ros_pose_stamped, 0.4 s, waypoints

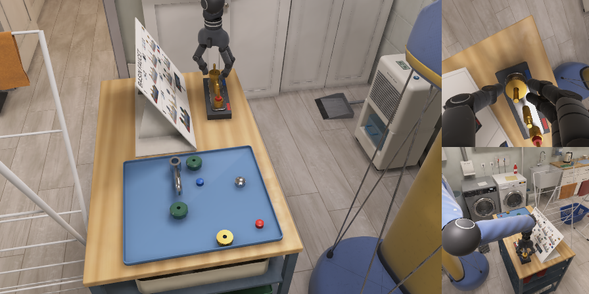R 496 -676 77, 0 0 -100, -79 61 0, 44, tips 0 -34 177, 15 32 178, -15 33 178. Camera 881 475 837, -24 -68 -69, -94 34 0
pose: {position: {x: 0.4962, y: -0.6757, z: 0.0769}, orientation: {x: 0.439, y: -0.898, z: 0.000, w: 0.003}}
gripper: {position: 0.0444}
thumb: {thumb_x: 0.0000, thumb_y: -0.0342, thumb_z: 0.1766}
index: {index_x: 0.0152, index_y: 0.0325, index_z: 0.1781}
middle: {middle_x: -0.0152, middle_y: 0.0330, middle_z: 0.1782}

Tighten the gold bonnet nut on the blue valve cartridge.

pose: {position: {x: 0.4969, y: -0.6735, z: 0.0767}, orientation: {x: 0.744, y: -0.668, z: -0.001, w: 0.003}}
gripper: {position: 0.0440}
thumb: {thumb_x: 0.0000, thumb_y: -0.0344, thumb_z: 0.1766}
index: {index_x: 0.0152, index_y: 0.0322, index_z: 0.1780}
middle: {middle_x: -0.0152, middle_y: 0.0327, middle_z: 0.1782}
